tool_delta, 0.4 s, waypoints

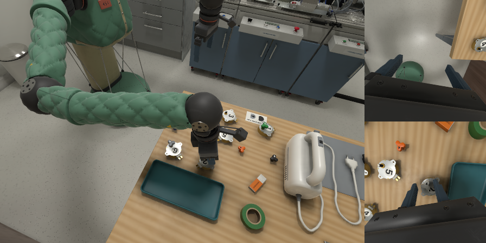R 116 516 255, 26 96 -2, -5 0 -100, 40. L 108 436 679, 0 100 0, -50 0 -86, 110. Camera 560, 4 81 59, 100 -5 0

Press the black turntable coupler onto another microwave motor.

R506500491500500501500 L500500500500500500500
